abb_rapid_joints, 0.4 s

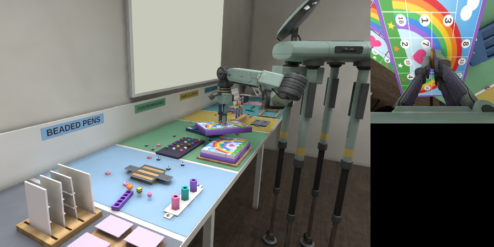R joints -91 105 67 139 63 93 -71, 501 83 132, 0 0 -100, 33 -94 0, 6. Torso joints 619. Base. Camera 614 1395 460, 7 -96 -26, -100 -7 1
MoveAbsJ [-90.9,105.1,67.4,138.7,63.2,92.7,-70.8], vmax, fine, tool0;
g_MoveTo 5.9;
Set_torso [618.9];
Set_base [0.0,0.0,0.0];

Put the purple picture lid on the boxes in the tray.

MoveAbsJ [-99.8,105.2,69.2,135.7,64.7,93.2,-76.6], vmax, fine, tool0;
g_MoveTo 0.4;
Set_base [0.1,0.2,0.0];
